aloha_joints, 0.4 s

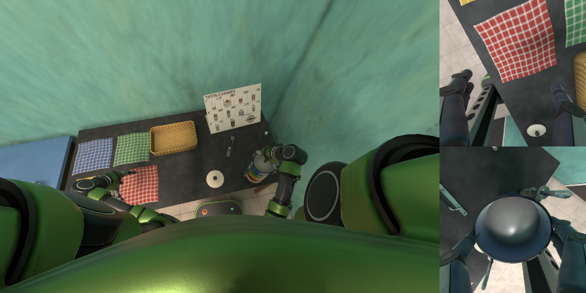R joints 27 -23 131 36 -90 117, 332 -276 242, 0 0 -100, -75 -66 1, 112, tips 0 -65 146, 12 64 147, -12 64 147. L joints 61 -10 114 40 -95 105, 298 471 204, 0 0 -100, 94 -35 0, 126, tips 0 75 145, 12 -74 147, -12 -74 147. Torso joints 818. Base. Camera 93 -6 1002, 43 -5 -90, -11 -99 0
[1.070, -0.175, 1.983, 0.694, -1.658, 1.836, 1.00, 0.000, 0.075, 0.145, 0.012, -0.074, 0.147, -0.012, -0.074, 0.147, 0.470, -0.409, 2.280, 0.637, -1.573, 2.047, 0.89, 0.000, -0.065, 0.146, 0.012, 0.064, 0.147, -0.012, 0.064, 0.147, 0.818, 0.000, 0.000, 0.000]

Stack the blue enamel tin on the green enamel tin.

[1.070, -0.175, 1.983, 0.694, -1.658, 1.835, 1.00, 0.000, 0.075, 0.145, 0.012, -0.074, 0.147, -0.012, -0.074, 0.147, 0.468, -0.414, 2.267, 0.636, -1.557, 2.038, 0.77, 0.000, -0.043, 0.149, 0.012, 0.044, 0.149, -0.012, 0.041, 0.149, 0.818, 0.000, 0.000, 0.000]
